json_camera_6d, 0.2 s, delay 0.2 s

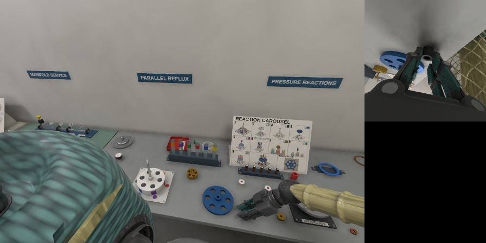R 275 405 755, -57 62 53, -20 53 -83, 22. Base. Camera 789, -4 -84 -54
{"arm": {"position": [0.275, 0.405, 0.755], "rotation": [0.795, 0.580, 0.178, -0.198, 0.525, -0.827], "gripper": 0.022}, "base": [0.000, 0.000, 0.000]}

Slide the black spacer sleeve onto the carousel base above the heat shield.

{"arm": {"position": [0.257, 0.366, 0.739], "rotation": [0.796, 0.574, 0.189, -0.182, 0.527, -0.830], "gripper": 0.009}, "base": [0.000, 0.000, 0.000]}
